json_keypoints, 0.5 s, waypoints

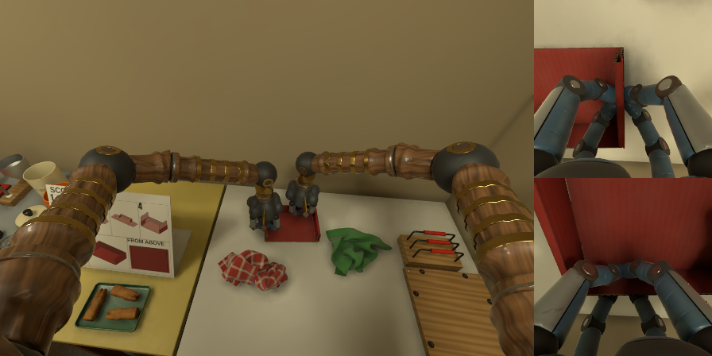R 751 -82 21, 7 0 -100, 67 74 5, 1, tips 0 -9 177, 10 0 177, -1 12 177, -11 2 178. L 670 56 24, 1 0 -100, -74 67 -1, 9, tips 0 12 173, 16 -5 170, 4 -16 170, -10 3 170. Base. Camera 115 6 864, 69 5 -72, 8 -100 0
{"right": {"points": [742.4, -82.5, 140.4, 744.2, -90.1, 20.2, 758.3, -74.3, 21.3], "thumb": [0.0, -9.1, 177.3], "index": [9.6, -0.2, 177.2], "middle": [-1.2, 11.7, 177.4], "ring": [-11.0, 2.1, 177.7]}, "left": {"points": [669.2, 56.1, 144.2, 659.7, 65.4, 24.1, 681.0, 46.3, 24.4], "thumb": [0.0, 11.9, 172.5], "index": [16.1, -4.6, 169.9], "middle": [4.1, -16.3, 170.2], "ring": [-9.7, 3.2, 170.2]}, "base": [0.0, 0.0, 0.000]}

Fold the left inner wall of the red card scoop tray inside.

{"right": {"points": [743.9, -66.1, 145.5, 745.5, -73.2, 25.3, 758.8, -58.3, 26.3], "thumb": [0.0, 19.6, 155.4], "index": [-30.5, -0.3, 143.0], "middle": [-0.1, -28.2, 143.5], "ring": [30.6, -0.1, 142.1]}, "left": {"points": [673.2, 69.2, 150.0, 666.0, 76.2, 30.0, 681.3, 62.4, 30.0], "thumb": [0.0, -6.9, 159.7], "index": [-4.1, 0.4, 155.7], "middle": [0.1, 3.9, 155.7], "ring": [16.1, -0.1, 149.9]}}
